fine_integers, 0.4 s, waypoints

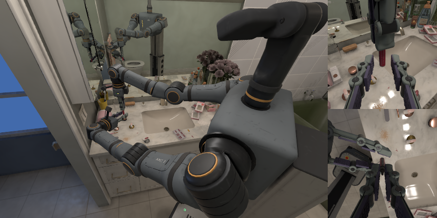R 669 -81 311, 0 0 -100, 52 -85 0, 7. L 668 -71 259, 17 -95 -26, -98 -17 0, 30. Camera 94 393 865, 40 -67 -62, -84 -54 4
66910,-8121,31111,30239,8483,-9,729,66762,-7124,25869,15457,-12962,11810,3022

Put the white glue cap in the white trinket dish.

66920,-8098,31107,30241,8486,-67,477,66793,-7134,25885,15356,-13051,11840,129
